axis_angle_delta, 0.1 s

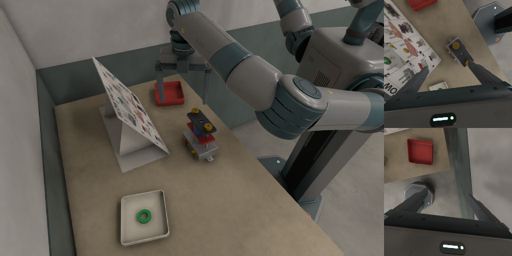R 522 -501 346, 0 0 -100, 0 -100 0, 128. L 640 65 252, 1 0 -100, -98 17 -1, 128. Base. Camera 705 638 694, -12 -70 -71, -99 15 2

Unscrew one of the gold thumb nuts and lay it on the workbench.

left position: -2.9 1.5 -0.7; rotation: 0.01 0.01 -1.00 35.5
base: 0.0 0.0 0.0
